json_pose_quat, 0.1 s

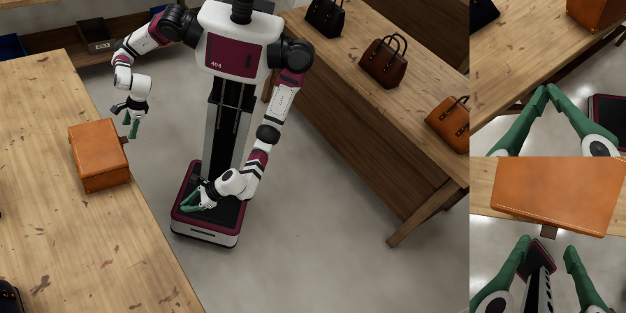R 253 -326 165, 17 -21 -96, -77 -63 0, 60. L 484 -31 113, 24 -66 -71, -94 -34 0, 0. Camera 1117 141 1233, -63 -4 -78, -22 97 13
{"right": {"position": [0.253, -0.326, 0.165], "rotation": [0.061, 0.895, -0.425, 0.124], "gripper": 0.060}, "left": {"position": [0.484, -0.031, 0.113], "rotation": [0.218, 0.757, -0.529, 0.314], "gripper": 0.000}}

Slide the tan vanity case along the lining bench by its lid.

{"right": {"position": [0.258, -0.332, 0.138]}}
